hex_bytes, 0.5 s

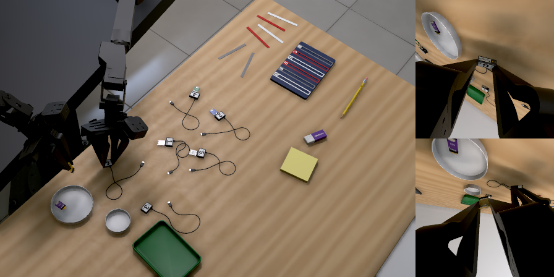R -237 1175 674, 66 69 -30, 14 28 95, 14. L -153 1239 721, -7 81 -58, 74 43 52, 24. Camera 1279, 6 84 54, 100 -7 0

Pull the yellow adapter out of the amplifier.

84A6C87AC66B8418A3F0989574881A67B650BCFC89
